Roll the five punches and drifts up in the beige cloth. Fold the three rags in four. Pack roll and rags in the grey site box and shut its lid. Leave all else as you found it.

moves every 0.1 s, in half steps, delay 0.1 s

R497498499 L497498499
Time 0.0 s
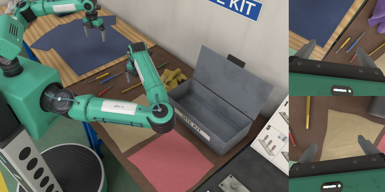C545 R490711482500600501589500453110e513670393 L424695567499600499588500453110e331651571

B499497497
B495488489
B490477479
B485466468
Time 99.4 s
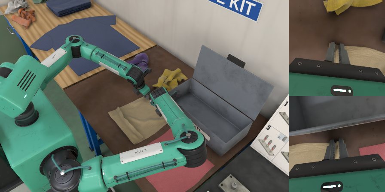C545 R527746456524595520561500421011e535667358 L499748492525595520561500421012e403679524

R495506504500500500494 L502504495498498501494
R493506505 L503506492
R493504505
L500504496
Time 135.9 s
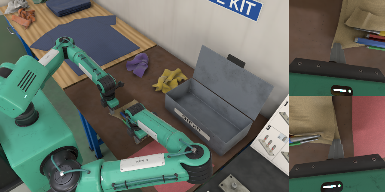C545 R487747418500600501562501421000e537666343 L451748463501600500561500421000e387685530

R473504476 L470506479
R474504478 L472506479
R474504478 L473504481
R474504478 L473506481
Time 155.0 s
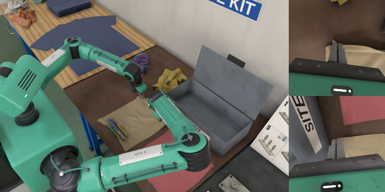C545 R529740450532591525428541443002e535661351 L493743489519597515562500421002e401682525

R502506499
R499500498
L496500500
R499498498
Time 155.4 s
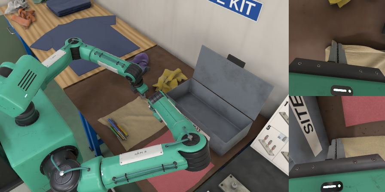C545 R530742451533591525428542444002e535663352 L494744490520597516561500421002e401683525

R499498498502500499510 L496500500500500500510
R499498498502500499507 L496500500500500500507
L497500499
hold
R497500499500500500513 L499498498500500500513
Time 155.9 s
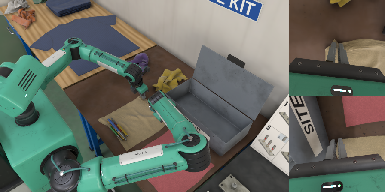C545 R530742451533591526428542444008e535663351 L494744490520597516561500421008e401683525

hold
hold
L497498499
R497496499499500498507 L497498499500500500507
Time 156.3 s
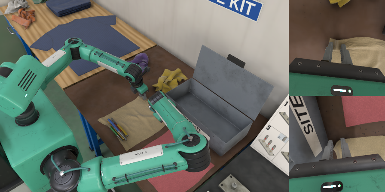C545 R530743451533591526428542444021e535663351 L494744490520597516561500421021e401683525

hold
R497498499
hold
hold
hold
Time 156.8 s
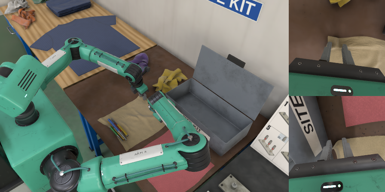C545 R530742451534590526429543444028e535663351 L494744490520597516561500421028e401683525

R497478493499498503500 L492480497500502500500
R494460485496496506500 L487462494501504502500
R489452477494496507500e497490493 L483454490500508504500e496474501
R487458473493496505500e496478480 L480460487500512504500e497474503
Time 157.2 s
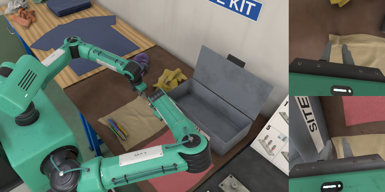C545 R529736448530592524429539442028e535660348 L492738489519597515559501419028e400680526

R486470471493494505500 L478474483500516506500
R486484469493494505500 L477486479500518506500
R486490469494496507500 L477490475500520506500
R482492466494496507500 L475490474500524506500
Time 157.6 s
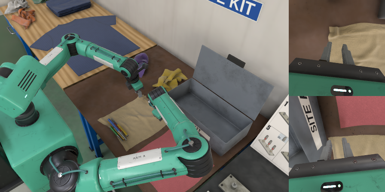C545 R526732442526594521430534437028e535657344 L488734485517598513549503413028e398677526

R481492462493496505500 L473492470501528508500
R481492462493496505500 L472494466501528508500
R481492462494496507500 L471494464503530507500
R478494459492496507500 L470494462503534507500
